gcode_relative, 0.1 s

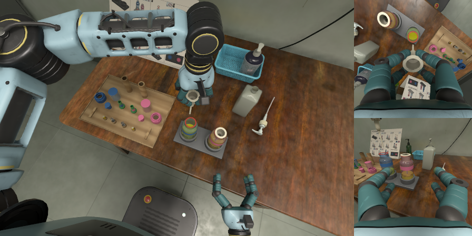R 324 -190 131, 94 33 -7, 33 -94 -1, 81, tips 18 -49 131, 19 49 131, -19 49 131, -19 -49 131. L 476 9 275, 0 0 -100, -49 87 0, 8, tips 18 12 131, 19 -12 130, -19 -12 131, -19 12 131. Base. Camera 211 -41 711, 39 14 -91, 36 -93 1

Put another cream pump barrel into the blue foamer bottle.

T2 G91 G1 X-8.6 Y-4.3 Z-2.4 A0.0 B0.0 C0.0 S0.0
